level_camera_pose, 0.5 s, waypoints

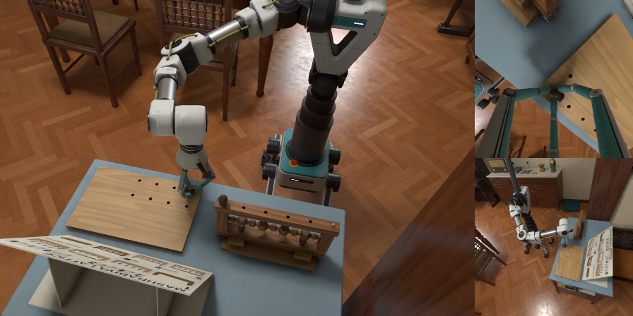R -94 926 628, -5 100 0, -100 -5 -5, 20, tips 0 -14 198, 15 8 199, -16 9 199. Base. Camera 1758, 4 77 63, 100 -5 0
R476732407495600500400495495020t500500500i500500500m500500500 B500500500

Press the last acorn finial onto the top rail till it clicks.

R476731407495600500400495495005t500502499i492496498m507497498
